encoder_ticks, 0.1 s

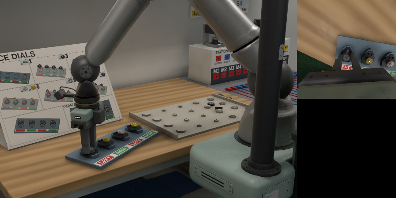R joints -35 35 18 110 -18 37 29, 352 370 39, 0 0 -100, 58 -81 0, 27. Torso joints 508. Base. Camera -608 863 507, 77 -56 -29, -59 -81 0
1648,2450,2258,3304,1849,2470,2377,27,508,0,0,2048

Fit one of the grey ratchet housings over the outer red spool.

1649,2448,2259,3306,1849,2470,2377,37,508,0,0,2048
